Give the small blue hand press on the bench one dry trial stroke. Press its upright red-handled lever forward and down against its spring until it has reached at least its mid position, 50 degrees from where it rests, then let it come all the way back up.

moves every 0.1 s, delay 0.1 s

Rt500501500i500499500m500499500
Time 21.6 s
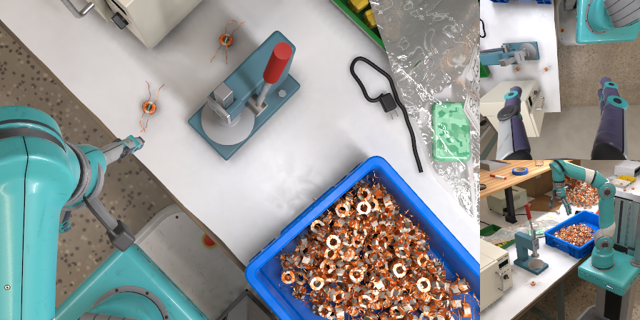C585 R455658259500600500430500429106t500437622i510562623m490562623e448631201

R507500503501500502500t500509500i500491500m500491500
R517500508503501506500t500512500i500488500m500488500
R531501513506502511500t500511499i500489499m500489499
R541503517509503514500t500508499i500490499m500490499
R546505518511503515500t500506500i500489500m500489500
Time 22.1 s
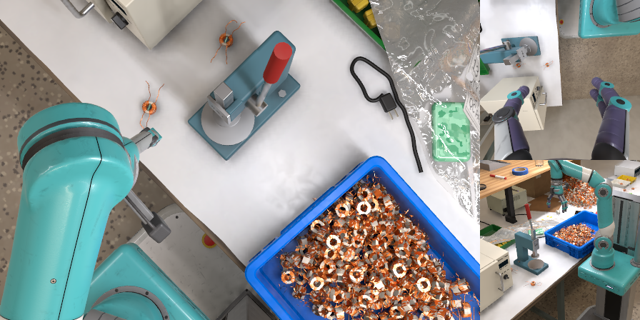C585 R466659264486599507428495431084t500450622i510548623m490548623e450632206

R547507517512503515500t500506500i500488500m500488500
R546509516512503515500t500506500i500488500m500488500
R544511514512503515500t500507500i500490500m500490500
R543512513512503514500t500508500i500495500m500495500
R541513513513503514500t500509500i500496500m500496500
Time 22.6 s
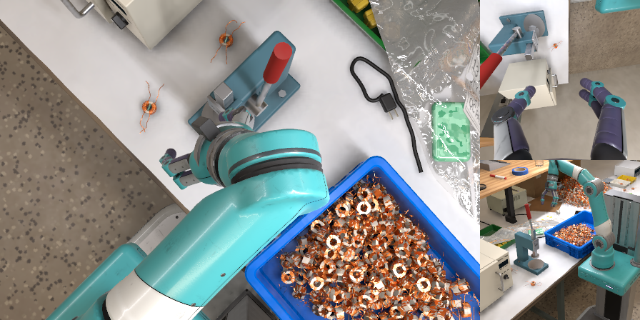C585 R486663272463589526427489432061t500458622i510533623m490533623e461634214

R540514512513503514500t500509500
R538515512513502514500t500501500i500496500m500496500
R536515512513502514500t500510498i500489498m500489498
R533516513513503514500t500504500i500497500m500497500
R530516514513503514500t500501500i500503500m500503500
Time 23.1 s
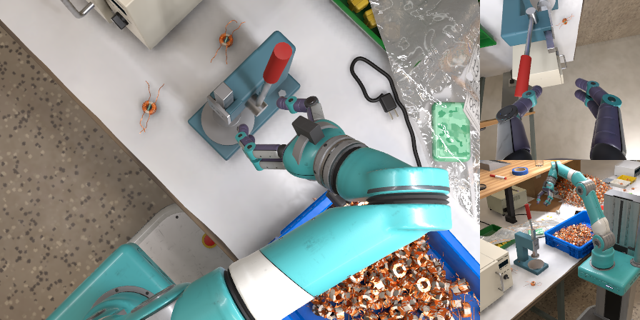C585 R506670279443569546428485433042t500469622i510526622m490526622e480642220

R526517516514502514500
R523517519514501514500
R519516521514501514500
R513513519511501512500
R507509514508501508500
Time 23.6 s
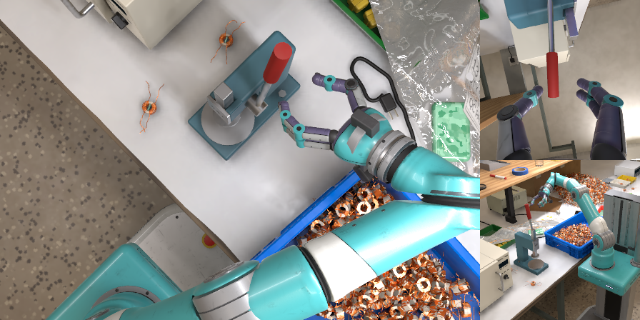C585 R518678290430537561430483431048t500468622i510530623m490530623e498658226

R503505508505501504500
R501502503502500502500
hold
hold
R498500502501501500500
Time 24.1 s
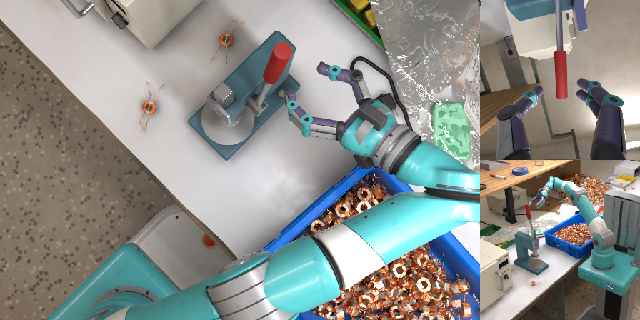C585 R519679292429532563431483430048t500468622i510531623m490531623e500661227

R489504510504501503500
R479508518507502507500t500504500i500496500m500496500
R474510522508502509500t500505500i500495500m500495500
R475509522508502509500t500505500
R480507518507502507500t500505500i500495500m500495500
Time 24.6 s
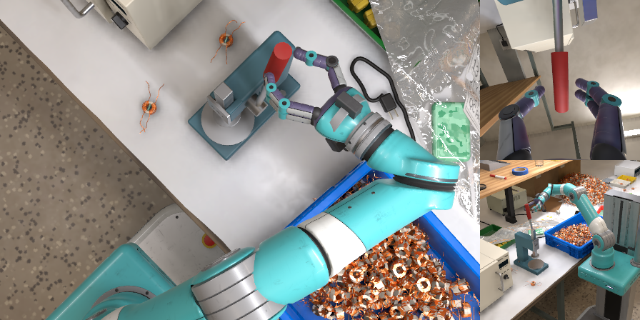C585 R509683300428517567431483430040t500472622i510527623m490527623e495657229

R486506513505501504500t500505500i500495500m500495500
R493503506503501502500t500505500
Rt500505500i500496500m500496500
R500500500500500500500t500505500i500496500m500496500
Rt500505500i500496500m500496500
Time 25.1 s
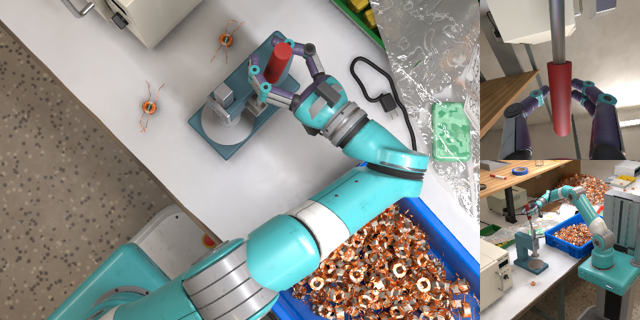C585 R505684304428510569430483430027t500480622i510521623m490521623e494656230

Rt500505500i500496500m500496500
Rt500505500i500496500m500496500
R499499499t500505500i500496500m500496500
R495499495503500497500t500505500i500496500m500496500
R489498489507500493500t500505500i500496500m500496500
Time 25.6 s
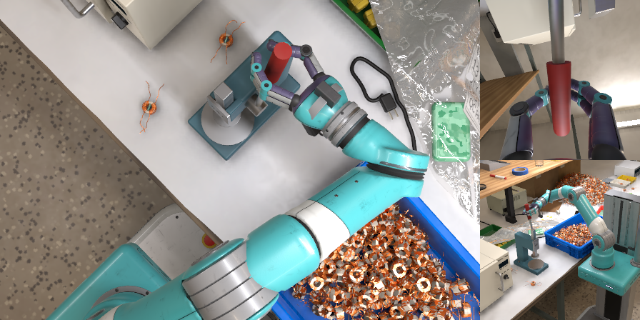C585 R505684303428510569430483430015t500486622i510516623m490516623e494656230

R483498483510500489500t500503500i500496500m500496500
R479499479513500487500t500499500i500496500m500496500
R476501477514500485500i500496500m500496500
R476503477514499485500i500496500m500496500
R477506477514499485500i500496500m500496500
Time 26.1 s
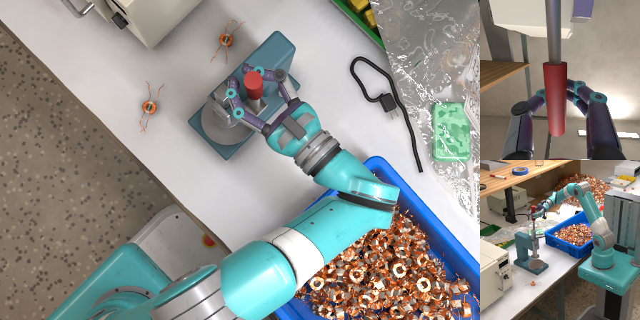C585 R494684293431510572430517431010t500486623i510510623m490510623e484645222

R477509477514499485500i500496500m500496500
R477511478514499485500i500495500m500495500
R478513479515500485500i500495500m500495500
R479516480515500485500t500506498i500498499m500498499
R480518480514499485500t500512495i500496497m500496497
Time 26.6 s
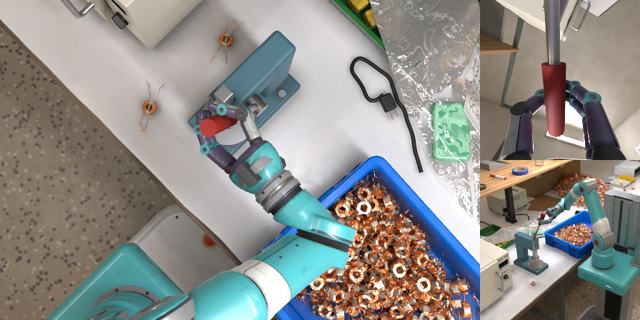C585 R484689282434509574438548439005t500485623i510504623m490504623e479641217

R481519481514499485500t500517492i500492495m500492495
R483521482514499485500t500515492i500492495m500492495
R487518486511500488500t500512495i500493497m500493497
R492514490508500491500
R496508494
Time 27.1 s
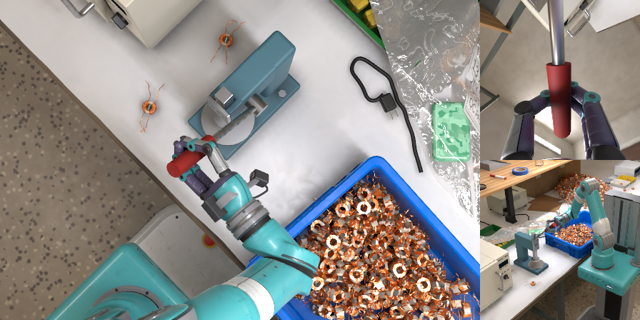C585 R475699274435507576453575454000t500495619i510501620m490500620e479640215

R499503497502499498500t500510495i500492496m500493497
Ri500491496
Rm500492496
R502499500499500501500t500511494
R505494503497500503500
R508489507494500506500
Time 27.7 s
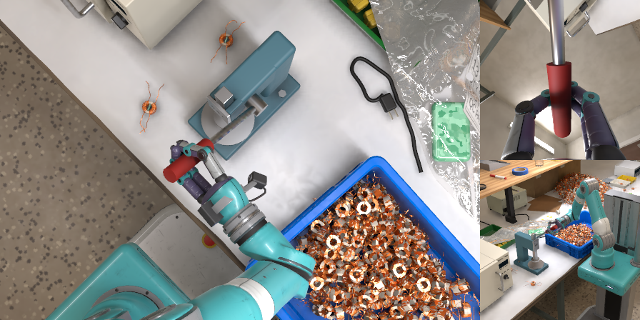C585 R475699273435507576454576454000t500495620i510500621m490500620e479640215

R513484511490500510500
R517480514487500513500
R519480517486501514500
R520482518486501515500
R521483518486500515500
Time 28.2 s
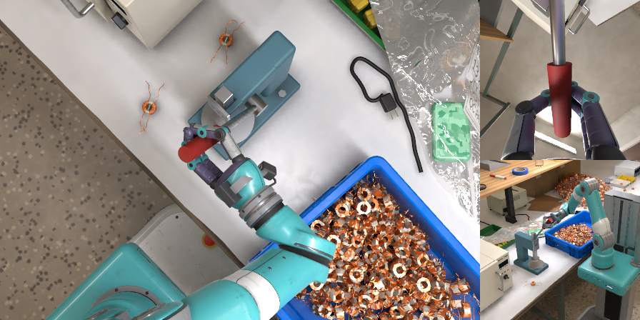C585 R482691280434509574442556441000t500495620i510500621m490500620e478640216

R521485519486500515500
R522487520486501515500t500511495
R523489520486501515500
R523492521486501514500
R523494522486501514500t500511494i500490495
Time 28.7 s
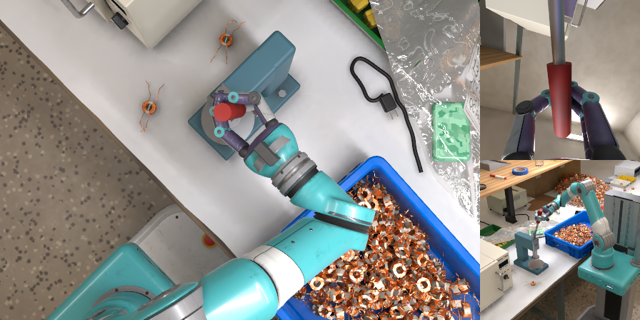C585 R491685289431510572432527431000t500495620i510500621m490500620e482643220

R524496521487501515500
R523498521487500515500
R520499519488500513500
R517500515490501510500t500508496i500493497m500494498
R512500510493501507500t500503499i500497499m500498499
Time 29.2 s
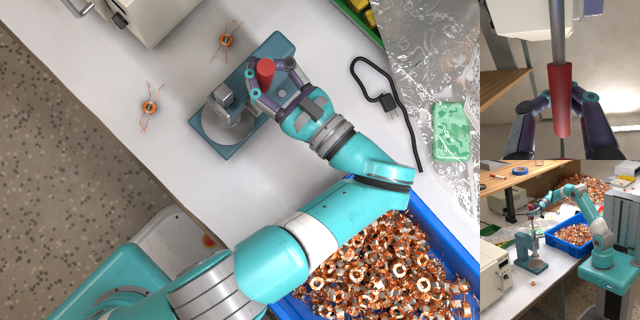C585 R502684301428511569430491429000t500495620i510500621m490500620e492654229

R508500506496501505500t500499500i500501500m500501500
Rt500498500i500502500m500502500
R502499501t500497500i500503500m500503500
Rt500497500i500504500m500504500
Rt500486501i500515501m500515501
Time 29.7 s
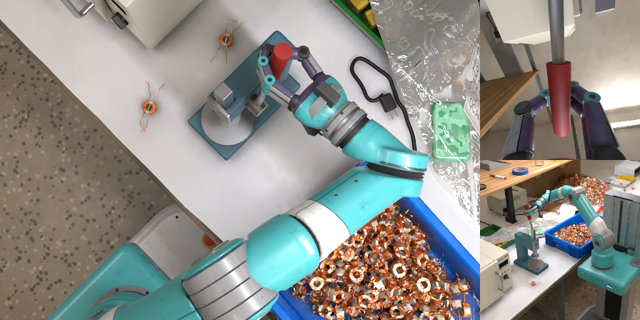C585 R505684304428510569430483430000t500492621i510502621m490502621e494656230

Rt500478501i500521501m500524502
R500500500t500473501i500528501m500525502
R502499498499500500500t500472500i500530501m500530501
R505498495498500499500t500473500i500531500m500531500
R514495486497499497500t500474501i500531500m500532500
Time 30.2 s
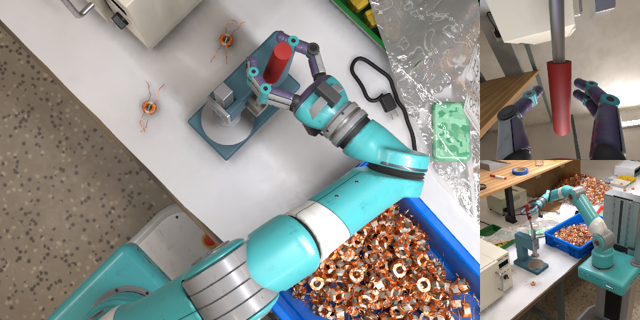C585 R506684303428511569430483430062t500459622i510536624m490535624e494656230

R524492477495498495500t500483500i500519500m500520500
R532490470493498493500i500511499m500512499
R536489467492498492500t500496499i500504499
R533489470492498493500
R527491475494499494500i500502500
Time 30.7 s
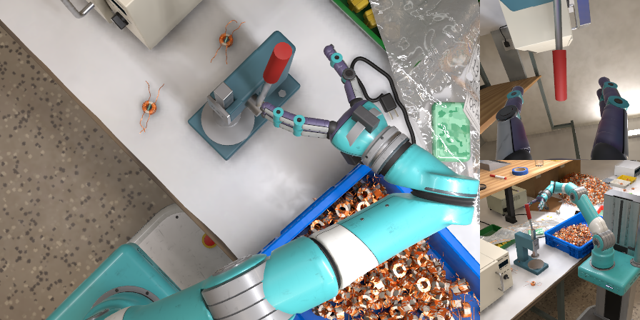C585 R518680291428524565431483430106t500438623i510561623m490562623e500660226

R515495485497499496500
R505498494
R500500500500500500500
R500500501
hold
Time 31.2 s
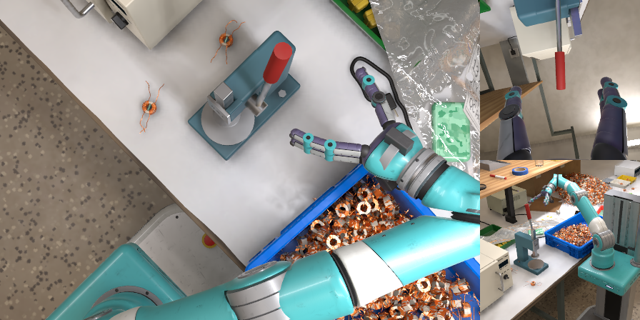C585 R526678285429532563430483430106t500436622i510563623m490562623e505666224

hold
hold
hold
hold
hold
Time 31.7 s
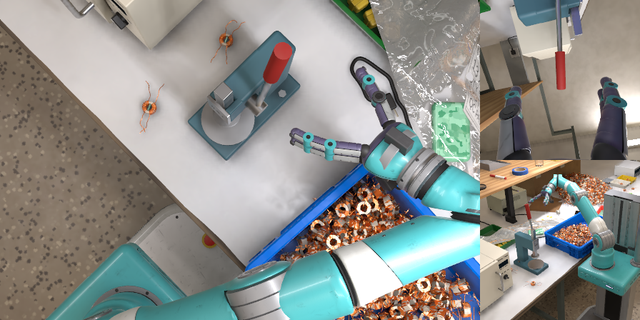C585 R526678285429532563430483430106t500436622i510563623m490562623e505666224

hold
hold
hold
hold
hold
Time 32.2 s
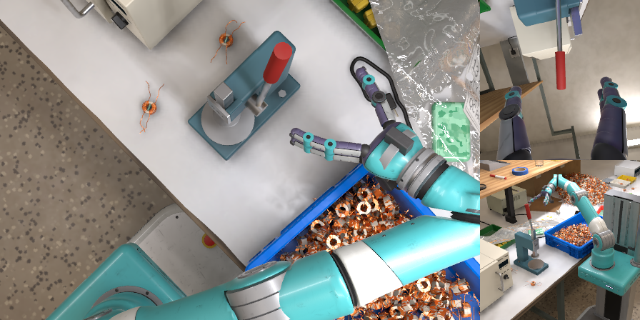C585 R526678285429532563430483430106t500436622i510563623m490562623e505666224

done
